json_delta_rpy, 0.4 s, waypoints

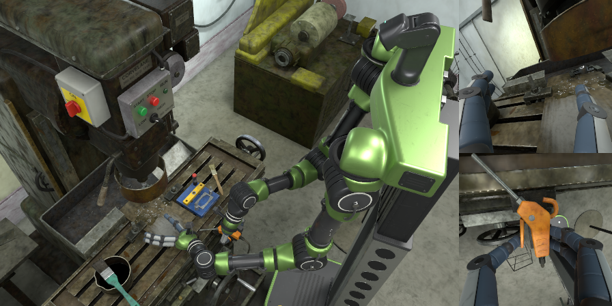R 404 185 13, 5 -18 -98, -24 -96 16, 42, tips 0 -31 145, 12 29 147, -12 27 146. L 647 298 85, 100 -4 9, 1 -90 -45, 126, tips 0 76 146, 12 -74 147, -12 -74 147. Base. Camera 147 871 1355, 24 -60 -77, -93 -38 1

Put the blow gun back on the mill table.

{"right": {"position": {"x": 0.1, "y": 0.5, "z": 2.3}, "rotation": {"roll": 0.1, "pitch": -0.1, "yaw": 0.0}, "grip": 0.35, "thumb": {"thumb_x": 0.0, "thumb_y": -1.6, "thumb_z": 0.0}, "index": {"index_x": 0.0, "index_y": 1.6, "index_z": 0.0}, "middle": {"middle_x": 0.0, "middle_y": 1.6, "middle_z": 0.0}}, "left": {"position": {"x": 34.2, "y": -12.8, "z": 0.6}, "rotation": {"roll": 0.8, "pitch": 1.3, "yaw": 0.0}, "thumb": {"thumb_x": 0.0, "thumb_y": -1.0, "thumb_z": -0.5}}, "base": {"forward": 0.1, "left": 0.0, "turn_left": 0.0}}
